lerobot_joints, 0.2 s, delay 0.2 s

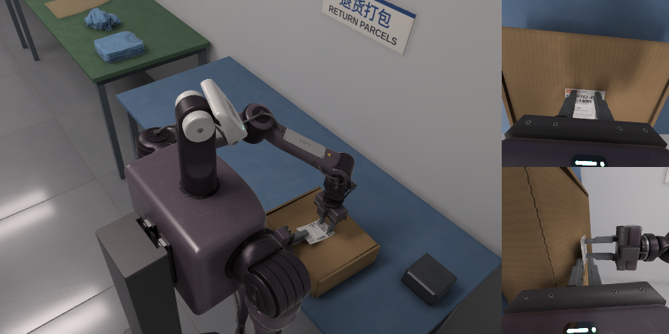R joints -5 -2 -64 80 69 -3 -82, 450 23 913, 97 -10 -21, 21 -2 98, 9. L joints 84 1 -115 56 -66 8 143, 546 12 906, 0 0 -100, -10 -99 0, 33. Torso joints 841. Base. Camera -237 -498 2042, 46 55 -70, 78 -62 4
{"right_j1.pos": -4.9, "right_j2.pos": -1.6, "right_j3.pos": -63.5, "right_j4.pos": 79.8, "right_j5.pos": 68.8, "right_j6.pos": -3.2, "right_j7.pos": -81.5, "right_grip.pos": 8, "left_j1.pos": 83.9, "left_j2.pos": 0.7, "left_j3.pos": -114.5, "left_j4.pos": 56.4, "left_j5.pos": -65.8, "left_j6.pos": 8.0, "left_j7.pos": 143.0, "left_grip.pos": 30, "t1.pos": 841.4, "forward.pos": 0.0, "left.pos": 0.0, "turn_left.pos": 0.0}

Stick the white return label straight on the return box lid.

{"right_j1.pos": -6.7, "right_j2.pos": -1.2, "right_j3.pos": -64.8, "right_j4.pos": 81.4, "right_j5.pos": 70.2, "right_j6.pos": -2.3, "right_j7.pos": -82.3, "right_grip.pos": 8, "left_j1.pos": 83.8, "left_j2.pos": 0.6, "left_j3.pos": -114.6, "left_j4.pos": 56.1, "left_j5.pos": -65.6, "left_j6.pos": 8.1, "left_j7.pos": 142.7, "left_grip.pos": 30, "t1.pos": 841.3, "forward.pos": 0.0, "left.pos": 0.0, "turn_left.pos": 0.0}
